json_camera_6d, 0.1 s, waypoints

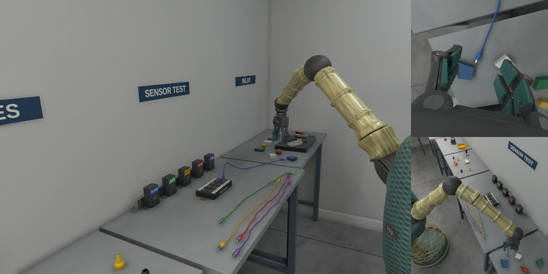R 472 17 1782, 3 97 24, -50 -19 85, 66. Base. Camera 590, -4 -97 -23
{"arm": {"position": [0.472, 0.017, 1.782], "rotation": [-0.867, 0.144, -0.477, -0.497, -0.190, 0.847], "gripper": 0.066}, "base": [0.000, 0.000, 0.000]}

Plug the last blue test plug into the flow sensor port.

{"arm": {"position": [0.490, 0.047, 1.804], "rotation": [-0.873, 0.146, -0.465, -0.486, -0.194, 0.852], "gripper": 0.056}, "base": [0.000, 0.000, 0.000]}
